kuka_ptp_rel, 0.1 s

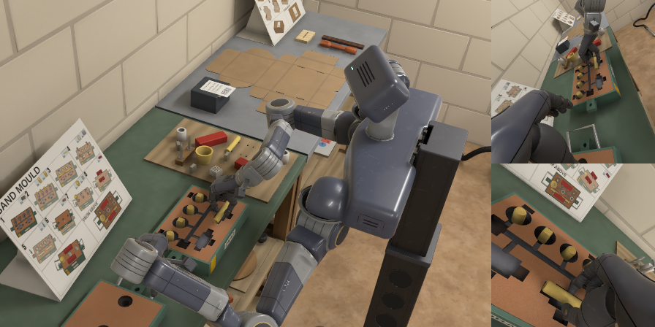R joints 8 75 -88 108 39 -101 94, 413 36 924, 0 -1 -100, 100 0 0, 6, tips 15 33 124, 15 63 125, 7 45 63, -10 43 56, -22 42 51. L joints 78 72 -43 74 107 -115 -64, 391 423 1063, 6 -16 -98, -34 92 -17, 96, tips 15 12 123, 21 -106 124, 4 -106 125, -13 -107 122, -28 -104 102. Torso joints 551. Base. Camera -111 1221 2109, 29 -74 -61, -91 -41 7

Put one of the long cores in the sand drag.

R: PTP_REL {A1 -0.04, A2 0.03, A3 0.07, A4 0.07, A5 0.05, A6 -0.11, A7 0.03}
R: GRIP(10.4)
R: SET_thumb({thumb_x -0.1, thumb_y -2.1, thumb_z 0.2})
R: SET_index({index_x 0.0, index_y 1.5, index_z 0.0})
